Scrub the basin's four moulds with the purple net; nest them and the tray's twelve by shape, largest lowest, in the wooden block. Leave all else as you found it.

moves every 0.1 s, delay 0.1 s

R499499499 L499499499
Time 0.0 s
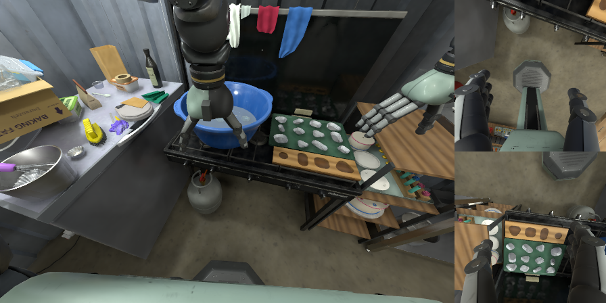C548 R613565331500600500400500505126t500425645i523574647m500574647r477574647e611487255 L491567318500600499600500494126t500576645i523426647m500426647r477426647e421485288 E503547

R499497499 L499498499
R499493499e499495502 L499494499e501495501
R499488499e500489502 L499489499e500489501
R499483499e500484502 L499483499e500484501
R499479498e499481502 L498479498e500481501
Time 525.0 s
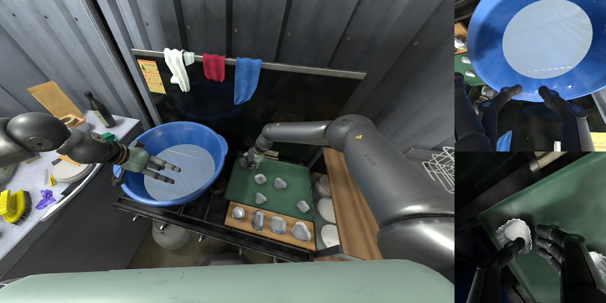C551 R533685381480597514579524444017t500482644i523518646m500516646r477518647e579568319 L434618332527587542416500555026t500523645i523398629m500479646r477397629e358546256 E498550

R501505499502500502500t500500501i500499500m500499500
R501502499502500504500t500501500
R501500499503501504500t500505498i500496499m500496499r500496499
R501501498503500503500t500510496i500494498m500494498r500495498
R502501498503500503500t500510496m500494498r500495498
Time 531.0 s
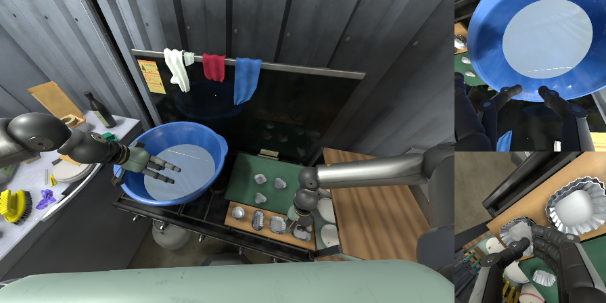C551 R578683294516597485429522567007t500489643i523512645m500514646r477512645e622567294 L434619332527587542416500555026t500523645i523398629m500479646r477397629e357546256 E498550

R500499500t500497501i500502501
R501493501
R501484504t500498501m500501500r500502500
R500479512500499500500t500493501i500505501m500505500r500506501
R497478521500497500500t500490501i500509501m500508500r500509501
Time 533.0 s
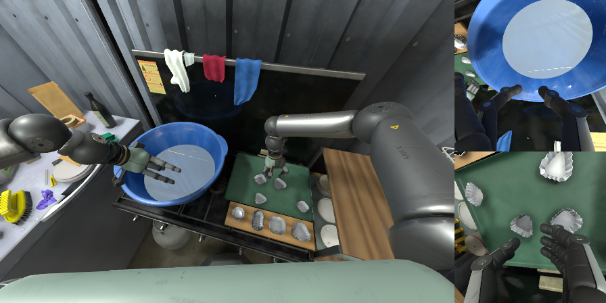C551 R562670353523597492409524535033t500474645i523525647m500525646r477525647e589558317 L434619332527587542416500555026t500523645i523398629m500479646r477397629e357547256 E498550

hold
R502506498t500502500i500497500m500498500r500497500
R504513497t500504500i500495500m500495500r500495500
R505516497t500504500i500495500r500495500
R504516498500499500500t500504500i500496500m500495500r500496500
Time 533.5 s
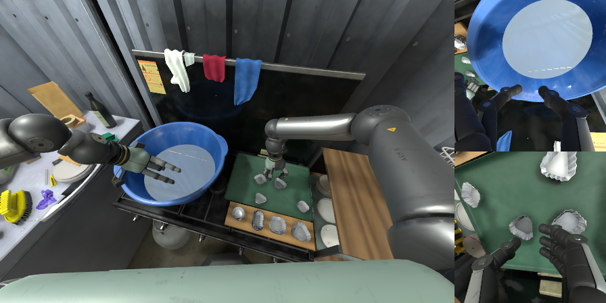C551 R563674352523597492409524535027t500476645i523521647m500521646r477521647e589561317 L434619332527587542416500555026t500523645i523398629m500479646r477397629e358547256 E498550

R504516497t500501500i500499500m500499500r500499500
R504516497t500505499i500497499m500498499r500497499
R504515497t500502500i500499500m500499500r500499500
R503514497t500503500i500498500m500499500r500498500
R504512498t500506498i500496499m500496499r500496499
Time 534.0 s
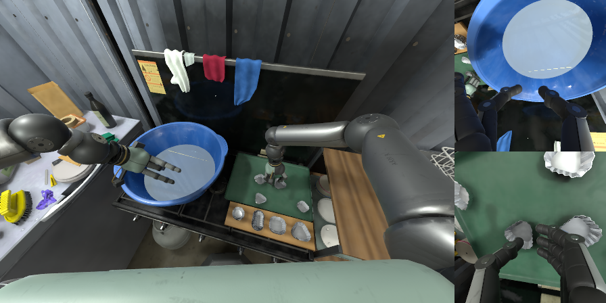C551 R565682351523597492409524534021t500480644i523518646m500519646r477518646e589565317 L434619332527587542416500555026t500523645i523398629m500479646r477397629e358547256 E498550

R504512498t500501500i500498500m500498500r500498500
R503510499i500499500m500501500r500501500
R503508498500500499500t500502500i500499500m500499500r500499500
R503504498499500498500t500501501m500498501r500499501
R502502499499500497500t500502500m500499500r500499500
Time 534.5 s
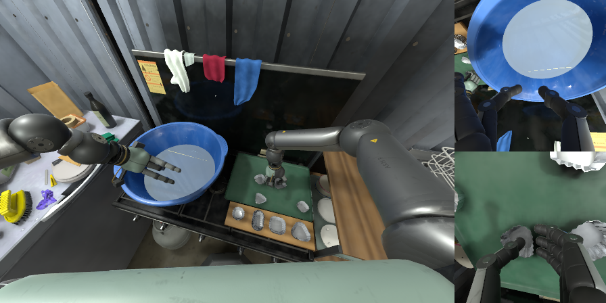C551 R566688351524597491409525534016t500483644i523516646m500517646r477516646e587570316 L434619332527587542416500555026t500523645i523398629m500479646r477397629e357547256 E498550

R501501499499500497500t500506498i500496499m500497499r500496499
R501501498499500497500t500499500i500501500m500500501r500499500
R502501498499500497500t500503499i500499500m500498500r500498500
R502501498499500497500t500506498i500497499m500497499r500497499
R503502499t500498502i500501501m500501501r500501501
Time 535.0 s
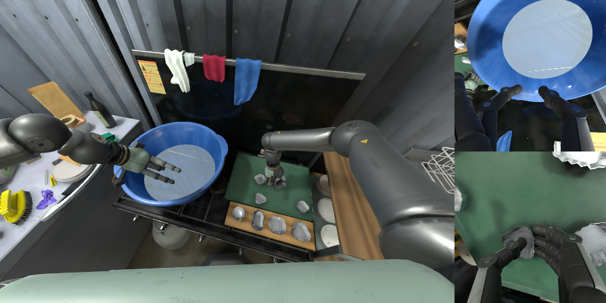C551 R567689350530595489411531533009t500487643i523513646m500513646r477513646e582571318 L434619332527587542416500555026t500523645i523398629m500479646r477397629e358547256 E498550

R502501499500500499500
Ri500504502m500504502r500504502
Rt500500501i500501501m500501501r500501501
Rt500505500i500497501m500497501r500496501
Rt500506500m500496501
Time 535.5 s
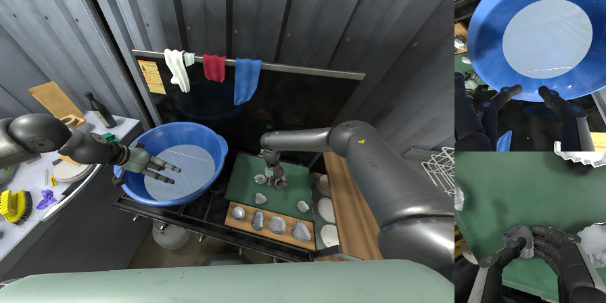C551 R567689351530595489411532533011t500485645i523513646m500513646r477513646e582571318 L434619332527587542416500555026t500523645i523398629m500479646r477397629e358547256 E498550

Rt500506499i500496500m500496500r500495500
Rt500506500i500496500m500495500r500495500
Rt500505500i500496500m500495500r500495500
Rt500499500i500496500m500501500
Rt500505498i500499500m500499499r500498499
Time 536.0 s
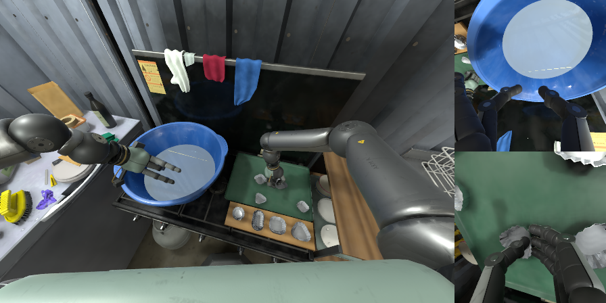C551 R567689350530595489411532533000t500491646i523507646m500507647r477506647e582572318 L434619332527587542416500555026t500523645i523398629m500479646r477397629e358547256 E498550

Rt500510495i500498499m500496498r500497498
Rt500514493i500496497m500494497r500496497
R501499499
R501492499i500495497m500492497r500494497
R501482499i500495498
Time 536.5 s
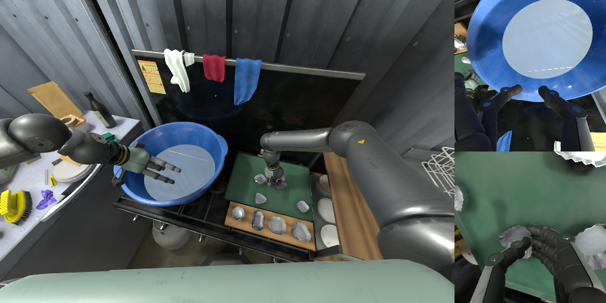C551 R567689350530595489411532533000t500493644i523506645m500508646r477505646e582572318 L434619332527587542416500555026t500523645i523398629m500479646r477397629e358547256 E498550

R501473498t500511495
R501470495500501500500e508479502
R502473484499503499500
R504480472499506499500
R507490460499509499500
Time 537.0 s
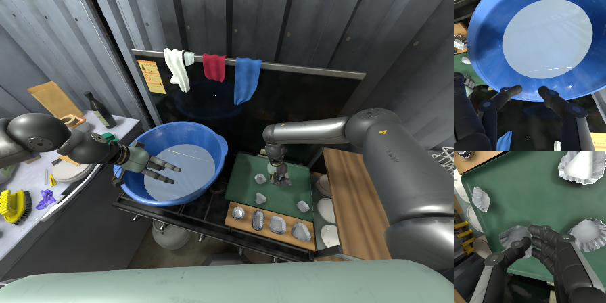C551 R568674344531594487413533537000t500493644i523506646m500508646r477505646e590561317 L434619332527587542416500555026t500523645i523398629m500479646r477397629e358546256 E498550

R509497451499511498500
R509500447498511498500e521501490
R508499447498511498500e517494492
R508499447498511498500e514495493
R508500448498511498500e517501490
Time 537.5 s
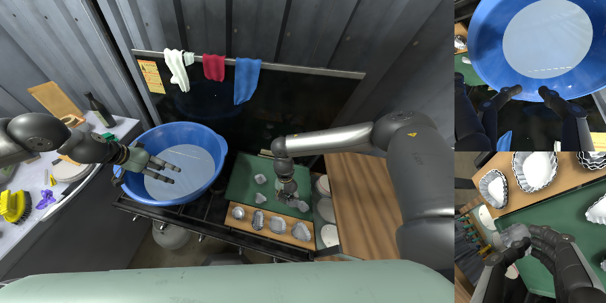C551 R572673320531593480422537551000t500493644i523506646m500508646r477505646e600560312 L434618332527587542416500555026t500523645i523398629m500479646r477397629e357546256 E498550

R508500449498511499500e519504488
R507500453499510499500
R506500461499508499500
R504499472499506499500
R502499485499504499500
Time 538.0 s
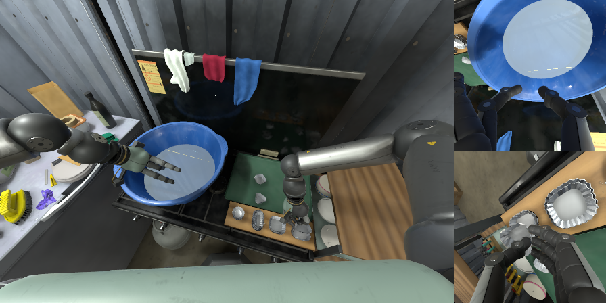C551 R575674296529592473433540563000t500493644i523506646m500508646r477505646e609562307 L434619332527587542416500555026t500523645i523398629m500479646r477397629e357546256 E498550

hold
hold
hold
R502506499504499504500
R504512499507499508500
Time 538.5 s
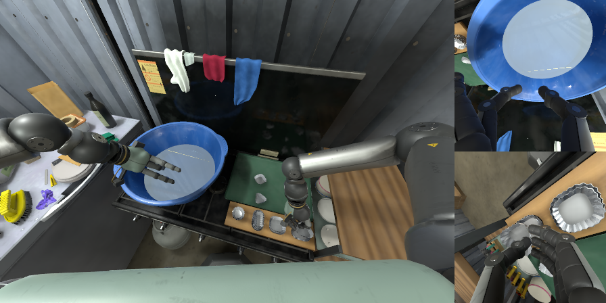C551 R576674294529592472435540564000t500493644i523506646m500508646r477505646e610563305 L434619332527587542416500555026t500523645i523398629m500479646r477397629e358546256 E498550

R504514498507499508500
R503513499505499505500
R501511500m500491496r500495498
R500510500
hold
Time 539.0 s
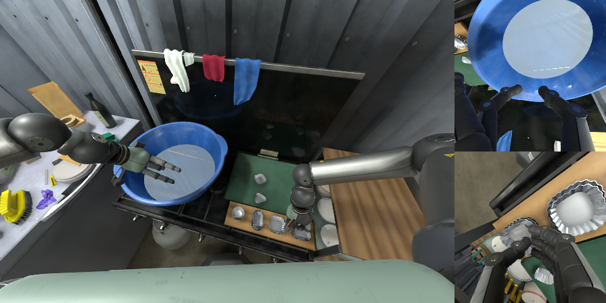C551 R577682294520596480431528566000t500493644i523506646m500508646r477505646e617566299 L434619332527587542416500555026t500523645i523398629m500479646r477397629e357546256 E498550

hold
hold
hold
R500500499t500508496i500497499m500493497r500496499
Rt500503499i500499500m500498499r500499500
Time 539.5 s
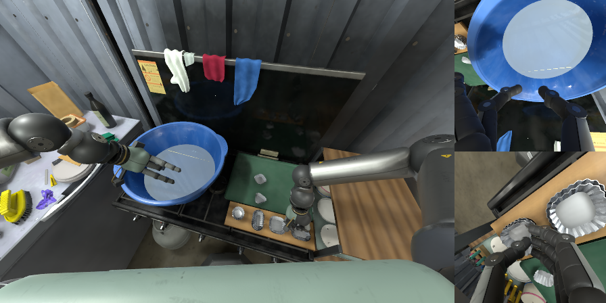C551 R577682294520596481431528566000t500493644i523506646m500508646r477505646e617566299 L434619332527587542416500555026t500523645i523398629m500479646r477397629e357546256 E498550

Rt500499500i500501500m500501500r500501500
hold
Rt500499500m500501500
Ri500501500r500501500
Rt500497500i500503500m500503500r500503500
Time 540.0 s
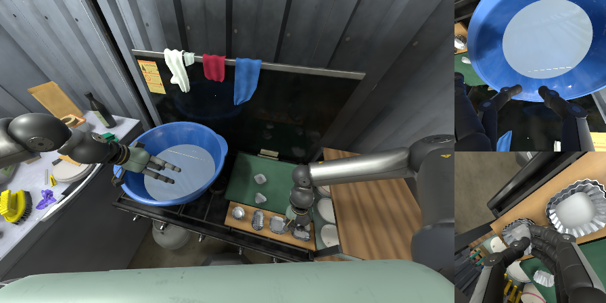C551 R577682294520596481431528566001t500491645i523507646m500510647r477507646e617566299 L434619332527587542416500555026t500523645i523398629m500479646r477397629e357546256 E498550

Rt500492500i500507500m500506500r500508500
Rt500492500i500507500m500506500r500508500
Rm500504500
Rt500497500i500503501
Rr500502500
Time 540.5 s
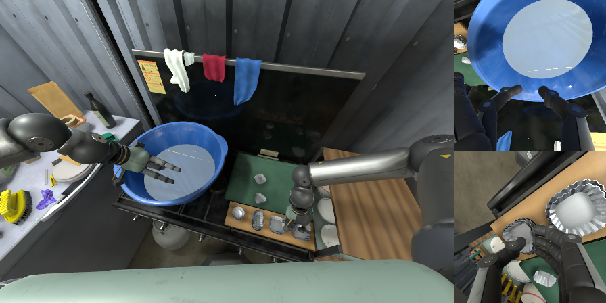C551 R577682294520596481431528566015t500483645i523514646m500516647r477515646e617566299 L434619332527587542416500555026t500523645i523398629m500479646r477397629e357546256 E498550

R501498500
R501491502
R500484504t500498500i500502500m500502500r500502500
R494480510501498500500t500495500i500505500m500505500r500505500e498487505
R486479517501496501500t500492500i500509500m500508500r500508500e487486513
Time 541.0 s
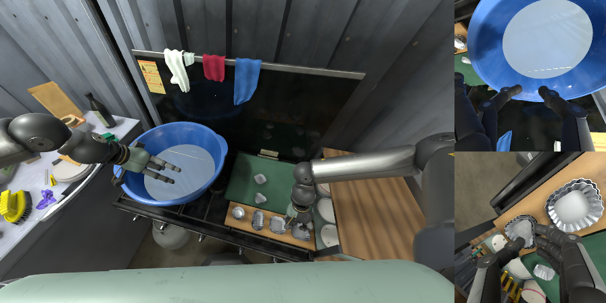C551 R577678295520596481430528566017t500482645i523517647m500517647r477517646e618564299 L434619332527587542416500555026t500523645i523398629m500479646r477397629e357546256 E498550

R473485525500492501500t500492500m500507500r500507500
R463492530500489500500m500505500r500505500
R458495533501488500500t500497500
R457496533501488501500
R456496533501487501500
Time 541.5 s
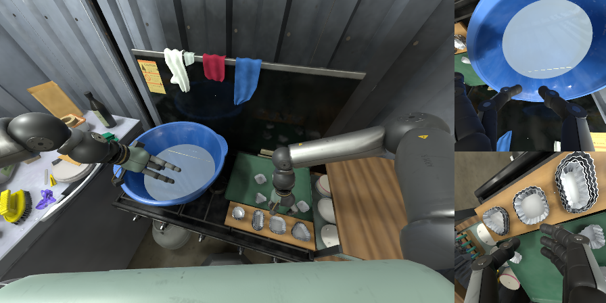C551 R559672310522596485420526553034t500473645i523525647m500525647r477525646e604560310 L434619332527587542416500555026t500523645i523398629m500479646r477397629e358546256 E498550

R457496532501487501500e455497520
R458495532501488501500e455496517
R462496530501489501500e459497513
R469497524501491501500
R479497517501494501500
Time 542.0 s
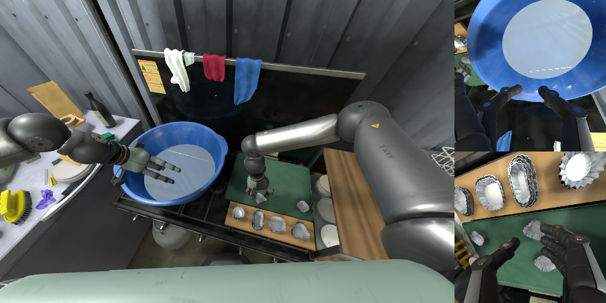C551 R537670327523597491409525534034t500473645i523525647m500525647r477525647e581559320 L434619332527587542416500555026t500523645i523398629m500479646r477397629e358546256 E498550

R490498508500497501500
hold
hold
hold
hold
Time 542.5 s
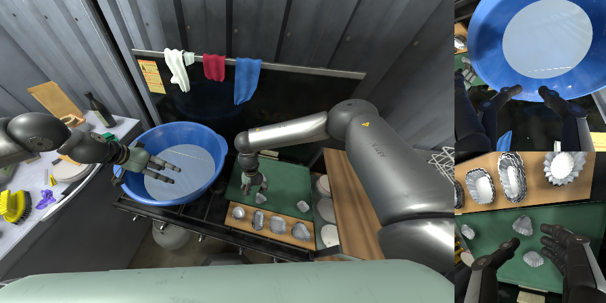C551 R533669331523597492408524531034t500473645i523525647m500525647r477525647e575559321 L434618332527587542416500555026t500523645i523398629m500479646r477397629e358546256 E498550

hold
hold
hold
hold
R503506498500499500500t500504500i500496500m500496500r500497500
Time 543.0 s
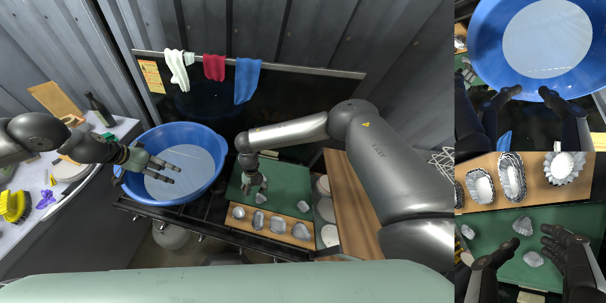C551 R533669331523597492408524531034t500473645i523525647m500525647r477525647e575559321 L434619332527587542416500555026t500523645i523398629m500479646r477397629e358546256 E498550

R504513498t500505500i500494500m500495500r500495500
R505516498500499500500t500505500m500495500
R505516498501499500500t500505500i500496500m500496500r500495500
R505517497501499500500t500504499i500498499m500498499r500499499
R504517497500499500500t500501500i500499500m500499500r500499500
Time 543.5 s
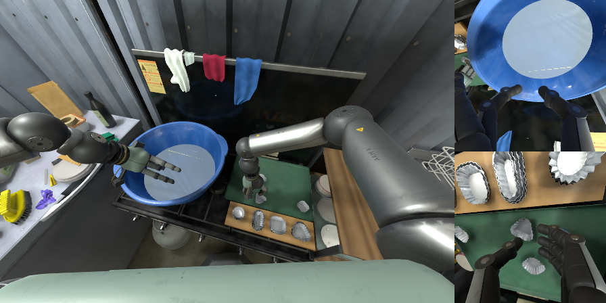C551 R535678330523597493407524529022t500479645i523519647m500519647r477519646e575564321 L434619332527587542416500555026t500523645i523398629m500479646r477397629e358546256 E498550

R504515497500499500500t500502500i500498500m500499500r500499500
R504514498t500506498i500497499m500497499r500497499
R504513498t500500501i500499500m500500501r500501500
R504511498t500500501i500499500m500499500r500500501
R503509499t500501501i500499501m500497501r500497501
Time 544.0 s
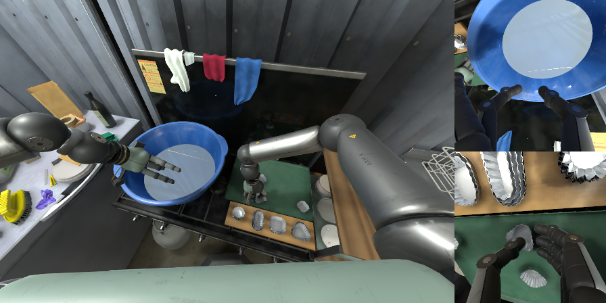C551 R537685329523597493407524528018t500482645i523517646m500518647r477518646e574568320 L434619332527587542416500555026t500523645i523398629m500479646r477397629e358546256 E498550

R502508499500500499500t500503499i500498500m500498500r500499500e494503500
R501505499499500498500t500502500i500499500r500499500
R500502499499500498500t500502500i500499500m500499500r500499500
R501502499499500497500t500500501m500499500r500498500
R502502499499500496500t500499500r500498500
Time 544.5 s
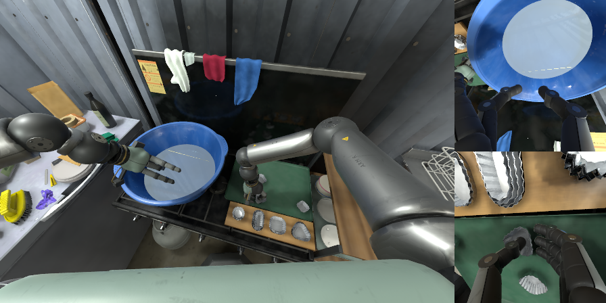C551 R537688329526596492408527528014t500484645i523515647m500515647r477516646e571570320 L434619332527587542416500555026t500523645i523398629m500479646r477397629e358546256 E498550

R502503499499500496500
R502503499499500497500t500503499i500499500m500499500
Rt500505500i500496501m500496501r500497501
R503503498500500499500t500505500r500497501
Rt500505500i500496501m500496501r500497501
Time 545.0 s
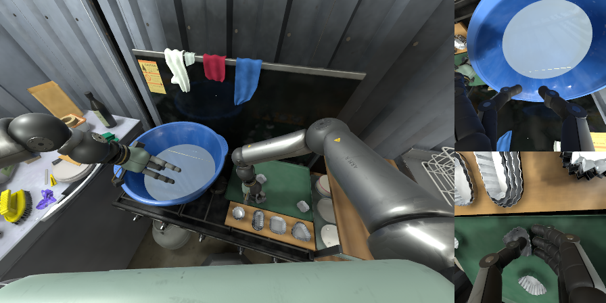C551 R537689330531595491409532527005t500487645i523509646m500510646r477511646e567572321 L434619332527587542416500555026t500523645i523398629m500479646r477397629e358546256 E498550

R503502498t500505500i500496501m500496501r500497501
Rt500505500i500496500m500496500r500496500
Rt500500499m500501500r500496500
Rt500503499i500499500m500499500r500500499
Rt500508496i500498499m500497499r500499499
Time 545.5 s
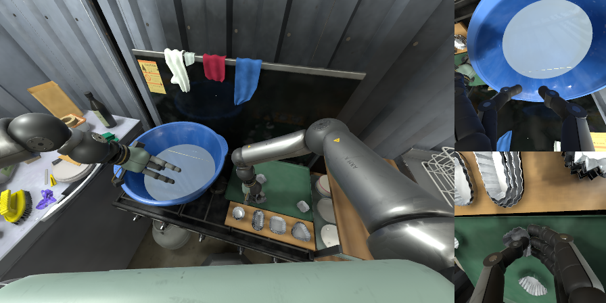C551 R537689329531595491409532527000t500489645i523505646m500507646r477506646e567572321 L434619332527587542416500555026t500523645i523398629m500479646r477397629e358546256 E498550

Rt500513494i500496497m500494498r500497498
R502499499i500495497r500496498
R502491499i500496498m500493497
R502480499
R502470498
